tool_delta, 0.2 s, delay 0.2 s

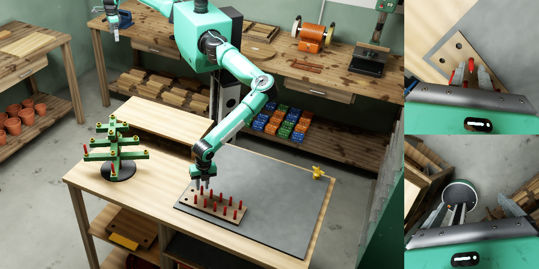R -475 951 2087, 0 100 0, -41 0 91, 110. L 30 1242 1195, -1 100 0, 97 1 24, 28. Base. Camera 1319, 1 62 78, 100 -2 0

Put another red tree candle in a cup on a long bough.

R500500500 L499500523500500500500 B500500500
